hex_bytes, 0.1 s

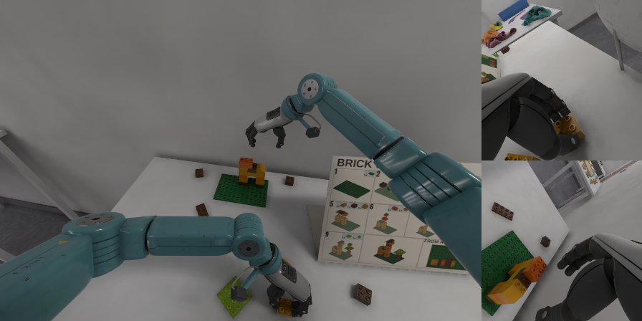R 79 365 486, 5 96 26, -98 1 18, 64, tips 15 7 124, 21 86 126, 4 86 126. L 105 553 105, -5 97 -24, -98 0 19, 25, tips 15 -25 124, 22 -65 125, 4 -66 125. Base. Head 2 42. Camera 573, 0 67 74, 100 0 0

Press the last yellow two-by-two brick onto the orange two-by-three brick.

7FA6DD7FA800800800542800800800800800800800800800800800800800800800E35800800800800800800800800800800800800800800
